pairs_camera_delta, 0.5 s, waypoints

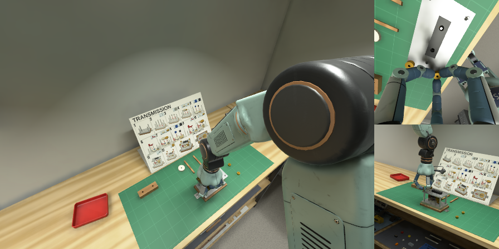R 84 263 664, 0 75 66, 48 58 -66, 12, tips 0 -12 133, 13 7 133, -13 8 133. Base. Camera 725, 0 -75 -66

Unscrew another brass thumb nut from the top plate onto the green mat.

position x=+0 y=+1 z=+0 rotation rx=+0.2 ry=-9.3 rz=-8.2 grip=-12 thumb thumb_x=+0 thumb_y=+3 thumb_z=-3 index index_x=-8 index_y=-3 index_z=-5 middle middle_x=+6 middle_y=-4 middle_z=-4 | base forward=+0 left=+0 turn_left=+0.0
